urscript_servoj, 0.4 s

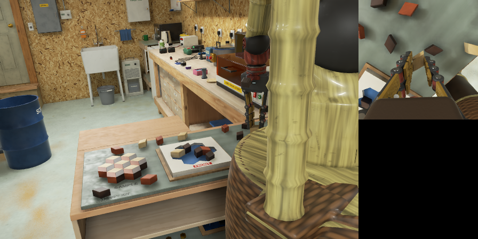R joints 33 21 38 94 -1 26 35, 465 -287 98, 0 -1 -100, -92 -40 1, 24. Torso joints 389. Base. Camera -221 449 499, 80 -49 -35, -55 -83 -7
servoj([0.5791, 0.3618, 0.6671, 1.6471, -0.0248, 0.4589, 0.6062])
rq_move(208)
set_torso([0.389])
set_base([0.000, 0.000, 0.0000])

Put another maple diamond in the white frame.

servoj([0.4121, 0.3390, 0.6799, 1.6759, 0.0017, 0.4432, 0.8317])
rq_move(223)
set_base([0.000, 0.000, 0.0001])
